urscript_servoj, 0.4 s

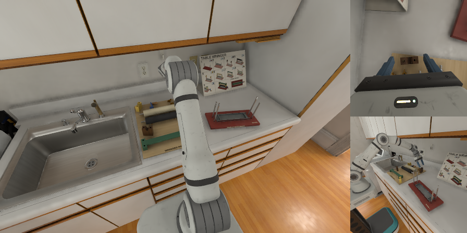R joints 10 47 70 -34 59 -91, 727 -223 108, 6 -50 -87, -99 -13 1, 77. Torso joints 540. Base. Camera -1 119 649, 67 -27 -69, -38 -93 0
servoj([0.1706, 0.8120, 1.2199, -0.5922, 1.0336, -1.5818])
rq_move(76)
set_torso([0.540])
set_base([0.000, 0.000, 0.0000])

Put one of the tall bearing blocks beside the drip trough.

servoj([0.1707, 0.8667, 1.2664, -0.6303, 0.9487, -1.5151])
set_base([0.000, 0.000, 0.0001])
